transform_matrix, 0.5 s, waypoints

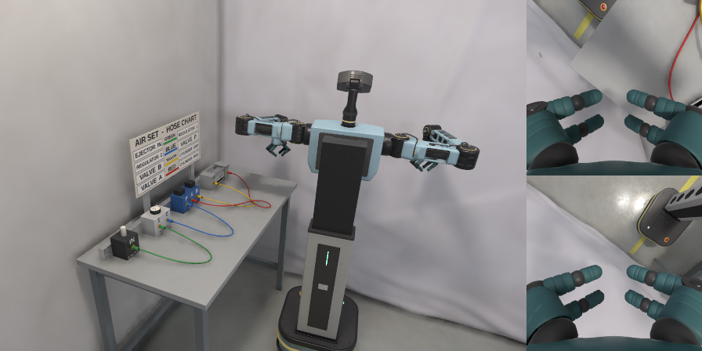R 319 -410 240, 0 0 -100, -50 87 0, 26, tips 19 -21 109, 19 22 109, -19 21 109, -19 -21 109. L 356 388 189, 0 1 -100, -61 79 1, 26, tips 19 21 109, 19 -21 109, -19 -21 109, -19 21 109. Base. Camera -1582 -35 971, 88 23 -42, 27 -96 4
right matrix: -0.868 -0.497 -0.001 0.319 -0.497 0.868 0.000 -0.410 0.001 0.000 -1.000 0.240; gripper: 0.026; thumb: 0.019 -0.021 0.109; index: 0.019 0.022 0.109; middle: -0.019 0.021 0.109; ring: -0.019 -0.021 0.109
left matrix: -0.793 -0.609 0.002 0.356 -0.609 0.793 0.015 0.388 -0.011 0.011 -1.000 0.189; gripper: 0.026; thumb: 0.019 0.021 0.109; index: 0.019 -0.021 0.109; middle: -0.019 -0.021 0.109; ring: -0.019 0.021 0.109
base: 0.000 0.000 0.000

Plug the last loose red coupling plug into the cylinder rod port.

right matrix: -0.868 -0.497 -0.001 0.319 -0.497 0.868 0.000 -0.410 0.001 0.001 -1.000 0.240; thumb: 0.019 -0.022 0.109; index: 0.019 0.021 0.109
left matrix: -0.876 -0.482 0.001 0.362 -0.482 0.876 0.004 0.348 -0.003 0.003 -1.000 0.201; gripper: 0.027; thumb: 0.019 0.022 0.109; ring: -0.019 0.022 0.109
